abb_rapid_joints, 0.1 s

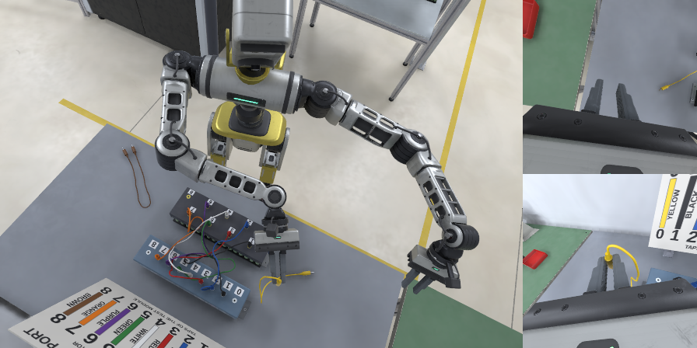R joints 93 -11 -96 72 -152 66 87, 580 188 284, 88 26 -39, 27 -96 -3, 11. L joints 77 74 -64 61 -84 74 -32, 516 568 226, 48 -14 -86, -28 -96 0, 23. Torso joints 472. Base. Camera 717 92 1102, -46 0 -89, -19 98 9
T_ROB_R: MoveAbsJ [93.1,-10.6,-95.6,72.1,-152.0,65.9,86.9], vmax, fine, tool0;
T_ROB_R: g_MoveTo 11.5;
T_ROB_L: MoveAbsJ [76.6,74.4,-64.0,60.8,-83.7,73.8,-32.4], vmax, fine, tool0;
T_ROB_L: g_MoveTo 23.5;
Set_torso [471.9];
Set_base [0.0,0.0,0.0];

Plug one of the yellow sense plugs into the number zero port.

T_ROB_R: MoveAbsJ [91.3,-10.0,-98.2,68.0,-149.4,70.7,89.3], vmax, fine, tool0;
T_ROB_R: g_MoveTo 0.0;
T_ROB_L: MoveAbsJ [76.4,74.5,-64.0,60.9,-83.6,73.6,-32.4], vmax, fine, tool0;
Set_torso [473.7];
Set_base [0.1,-0.1,0.0];
